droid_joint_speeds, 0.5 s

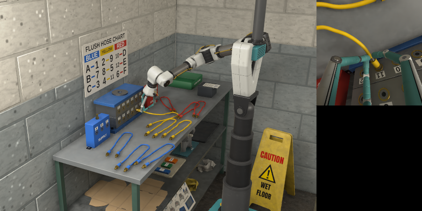R joints 70 19 -98 88 48 -75 41, 666 -21 55, 37 -9 -93, 74 63 23, 4, tips 0 -3 198, 13 6 198, -6 -6 195. Torso joints 499. Base. Camera -649 1847 1027, 50 -78 -38, -84 -54 1

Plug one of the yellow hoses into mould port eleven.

[0.00, -0.02, 0.01, -0.05, 0.02, 0.01, -0.03, 0.66, 0.000, 0.000, 0.000, 0.000, 0.000, 0.000, 0.000, 0.000, 0.000, 0.000, 0.000, 0.000, 0.000]
